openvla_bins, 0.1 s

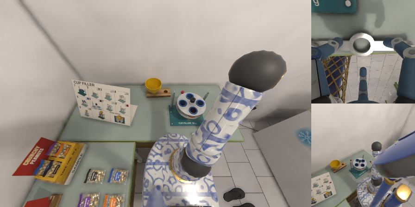R 392 201 713, 9 57 81, 87 36 -35, 89, tips 0 -53 147, 46 26 147, -45 26 147. Base. Camera 757, 0 -57 -82

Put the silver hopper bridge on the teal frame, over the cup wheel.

128 132 134 128 128 128 162 128 128 128 128 128 128 128 128 128 128 128 128
